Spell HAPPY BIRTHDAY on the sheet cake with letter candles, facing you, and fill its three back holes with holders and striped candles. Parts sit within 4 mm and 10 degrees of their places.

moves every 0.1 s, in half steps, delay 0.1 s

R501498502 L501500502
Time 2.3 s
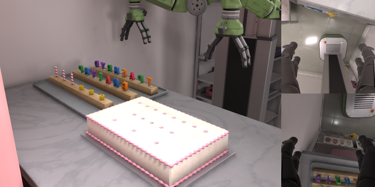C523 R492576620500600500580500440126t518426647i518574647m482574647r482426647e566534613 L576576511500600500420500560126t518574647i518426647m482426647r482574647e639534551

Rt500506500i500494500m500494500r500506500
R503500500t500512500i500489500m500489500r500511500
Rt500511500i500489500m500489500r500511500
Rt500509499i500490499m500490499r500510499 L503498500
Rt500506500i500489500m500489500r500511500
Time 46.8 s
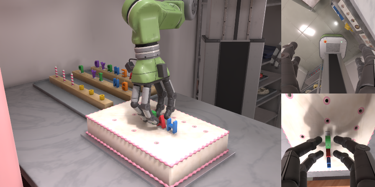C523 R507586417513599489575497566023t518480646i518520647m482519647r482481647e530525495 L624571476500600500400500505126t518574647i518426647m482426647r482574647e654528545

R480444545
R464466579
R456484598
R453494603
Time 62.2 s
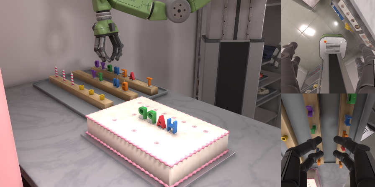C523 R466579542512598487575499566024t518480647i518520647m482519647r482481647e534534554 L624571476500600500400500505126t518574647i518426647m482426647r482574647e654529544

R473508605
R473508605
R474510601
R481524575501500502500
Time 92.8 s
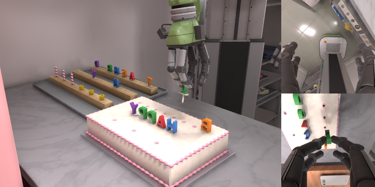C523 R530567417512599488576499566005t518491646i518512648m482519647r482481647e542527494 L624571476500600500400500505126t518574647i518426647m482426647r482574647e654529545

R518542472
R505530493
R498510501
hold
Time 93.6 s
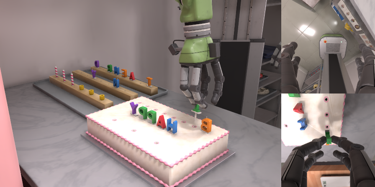C523 R534574411512598487576500565005t518491646i518512648m482519647r482481647e543527493 L624571476500600500400500505126t518574647i518426647m482426647r482574647e654529545

R500498503
hold
hold
hold
hold
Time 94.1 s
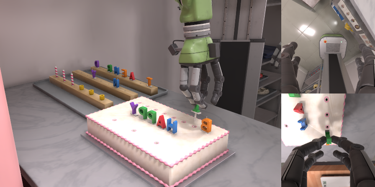C523 R534574411512598487576500565005t518491646i518512648m482519647r482481647e543527493 L624571476500600500400500505126t518574647i518426647m482426647r482574647e654529545

R497502500505502496500
R494506499510502490500
R493508501511504485500
R494508502510504490500
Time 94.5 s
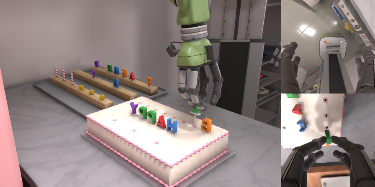C523 R533575410518598493577491564005t518491646i518512648m482519647r482481647e541523490 L624571476500600500400500505126t518574647i518426647m482426647r482574647e654529545

R498508504
R503508503
R503510503
R503510503
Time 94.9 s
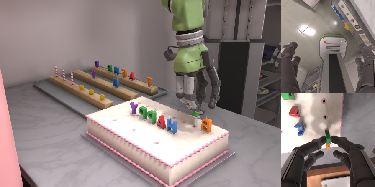C523 R533578411519598495577488563005t518491646i518512648m482519647r482481647e540522489 L624571476500600500400500505126t518574647i518426647m482426647r482574647e654529545

R501510502
R501510502
R500508503
R501510504
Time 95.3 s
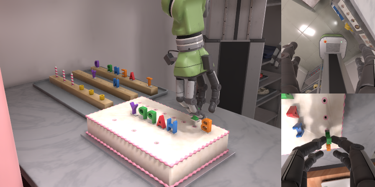C523 R533580410519598495577488563005t518491646i518512648m482519647r482481647e540523489 L624571476500600500400500505126t518574647i518426647m482426647r482574647e654529545

R501510504
R503510503
R501510502
R501508502
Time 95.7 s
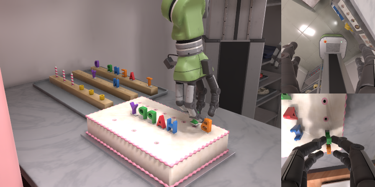C523 R533583411519598495577488563005t518491646i518512648m482519647r482481647e540523489 L624571476500600500400500505126t518574647i518426647m482426647r482574647e654529545

R500506503
R501504502
hold
hold
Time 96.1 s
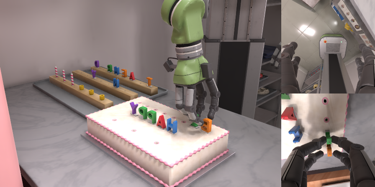C523 R533584410519598495577488563005t518491646i518512648m482519647r482481647e540523489 L624571476500600500400500505126t518574647i518426647m482426647r482574647e654529545

R501498504
hold
Rt500488500i500507500
Rt500490498i500508500
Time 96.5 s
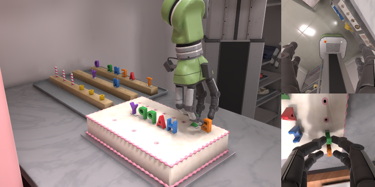C523 R533584411519598494577488563007t518489646i518513648m482519647r482481647e540523489 L624571476500600500400500505126t518574647i518426647m482426647r482574647e654529545

Rt500491497i500508499
Rt500494500
Rt500498502i500501499
hold
